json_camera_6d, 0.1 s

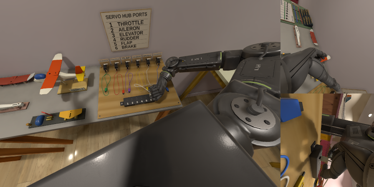R 48 8 510, -84 42 35, 15 80 -58, 16, tips 13 20 90, 14 59 91, 5 37 60, -9 35 52, -18 33 48. L -366 -120 216, 33 -67 67, 88 -4 -48, 81, tips 13 10 103, 18 -89 104, 3 -89 105, -11 -90 102, -24 -88 86. Base. Head -26 60. Camera 491, 0 -49 -87
{"right": {"position": [0.048, 0.008, 0.510], "rotation": [0.525, 0.435, 0.732, 0.153, 0.798, -0.583], "gripper": 0.016, "thumb": [0.013, 0.020, 0.090], "index": [0.014, 0.059, 0.091], "middle": [0.005, 0.037, 0.060], "ring": [-0.009, 0.035, 0.052], "little": [-0.018, 0.033, 0.048]}, "left": {"position": [-0.366, -0.120, 0.216], "rotation": [-0.344, -0.744, -0.572, 0.879, -0.040, -0.475], "gripper": 0.081, "thumb": [0.013, 0.010, 0.103], "index": [0.018, -0.089, 0.104], "middle": [0.003, -0.089, 0.105], "ring": [-0.011, -0.090, 0.102], "little": [-0.024, -0.088, 0.086]}, "base": [0.000, 0.000, 0.000], "head": [-0.446, 1.053]}

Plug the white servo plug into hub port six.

{"right": {"position": [0.048, 0.005, 0.505], "rotation": [0.507, 0.431, 0.746, 0.167, 0.800, -0.576], "gripper": 0.016, "thumb": [0.013, 0.020, 0.090], "index": [0.014, 0.060, 0.091], "middle": [0.005, 0.037, 0.062], "ring": [-0.009, 0.034, 0.053], "little": [-0.017, 0.033, 0.048]}, "left": {"position": [-0.366, -0.120, 0.217], "rotation": [-0.344, -0.744, -0.573, 0.879, -0.040, -0.475], "gripper": 0.081, "thumb": [0.013, 0.010, 0.103], "index": [0.018, -0.089, 0.104], "middle": [0.003, -0.089, 0.105], "ring": [-0.011, -0.090, 0.102], "little": [-0.024, -0.088, 0.086]}, "base": [0.000, 0.000, 0.000], "head": [-0.445, 1.051]}
